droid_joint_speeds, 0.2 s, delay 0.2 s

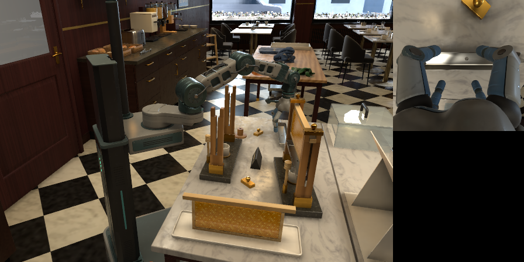R joints 42 -38 59 56 1 65 -14, 700 -144 70, 0 0 -100, 98 18 0, 108, tips 0 -64 158, 63 0 157, 0 63 158, -63 0 158. Torso joints 585. Base. Camera -338 -1296 712, 38 83 -41, 91 -42 -1

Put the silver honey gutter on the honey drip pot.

[0.07, -0.09, 0.22, -0.07, 0.00, -0.16, 0.02, 0.33, 0.000, 0.000, 0.000, 0.000, 0.000, 0.000, 0.000, 0.000, 0.000, 0.000, 0.000, 0.000, 0.001, 0.000, 0.000, 0.00]
